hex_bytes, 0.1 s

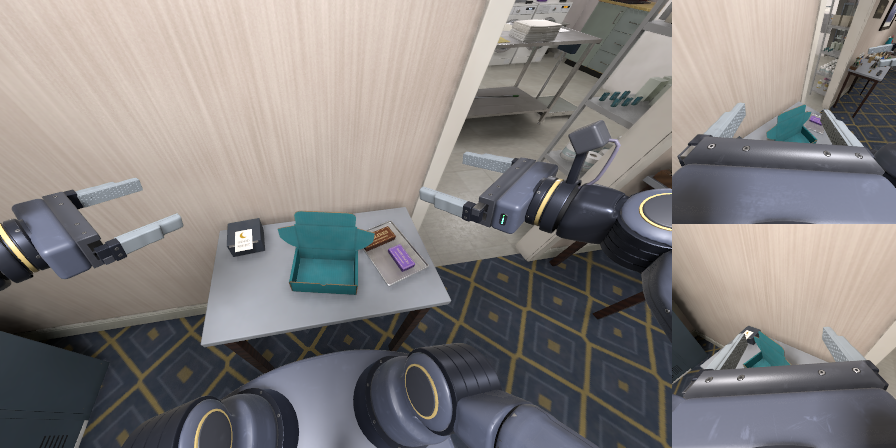R 188 258 317, -61 28 74, 75 -9 65, 110. L -278 261 257, 59 25 77, 79 3 -62, 110. Base. Head -12 50. Camera 786, 0 77 64, 100 0 0

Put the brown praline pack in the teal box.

7FF85286681D78F79D000800800800800800800000800800800800800
